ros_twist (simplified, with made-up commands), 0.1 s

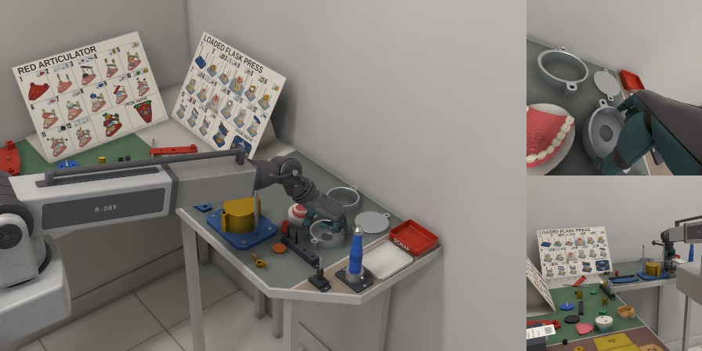R 794 -108 864, 0 0 -100, 82 -57 0, 55, tips 15 -2 122, 16 99 120, 7 35 85, -8 31 77, -18 32 69. Base. Camera -122 -1188 2029, 45 68 -57, 83 -56 -1

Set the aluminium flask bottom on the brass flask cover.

twist: {linear: {x: 0.000, y: 0.000, z: 0.000}, angular: {x: 0.00, y: 0.00, z: 0.00}}
gripper: {position: 0.039}
thumb: {thumb_x: -0.001, thumb_y: 0.024, thumb_z: -0.004}
index: {index_x: 0.000, index_y: -0.017, index_z: 0.002}
middle: {middle_x: 0.000, middle_y: -0.011, middle_z: -0.019}
ring: {ring_x: 0.001, ring_y: -0.004, ring_z: -0.016}
little: {little_x: 0.007, little_y: -0.002, little_z: -0.011}
cmd_vel: {linear: {x: 0.000, y: 0.000}, angular: {z: 0.00}}
